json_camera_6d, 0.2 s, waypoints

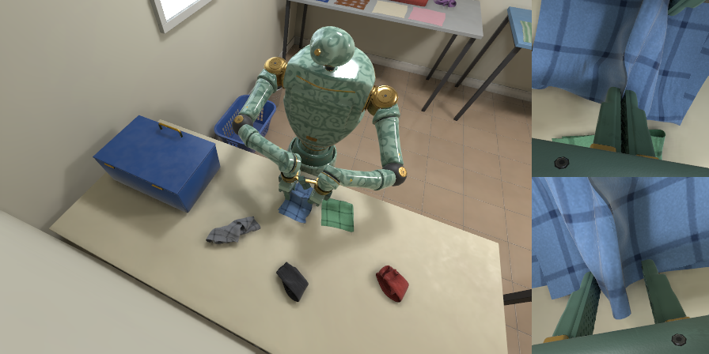R 107 73 1082, 9 61 79, -50 71 -49, 40. L 193 99 1034, -18 47 86, 45 -74 50, 3. Base. Camera 960, 1 -56 -83
{"right": {"position": [0.107, 0.073, 1.082], "rotation": [0.863, 0.347, -0.367, -0.497, 0.713, -0.494], "gripper": 0.040}, "left": {"position": [0.193, 0.099, 1.034], "rotation": [-0.874, -0.478, 0.085, 0.452, -0.739, 0.499], "gripper": 0.003}, "base": [0.000, 0.000, 0.000]}

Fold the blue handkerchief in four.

{"right": {"position": [0.110, 0.074, 1.083], "rotation": [0.863, 0.346, -0.367, -0.496, 0.713, -0.496], "gripper": 0.039}, "left": {"position": [0.193, 0.099, 1.034], "rotation": [-0.875, -0.477, 0.086, 0.452, -0.739, 0.500], "gripper": 0.003}, "base": [0.000, 0.000, 0.000]}
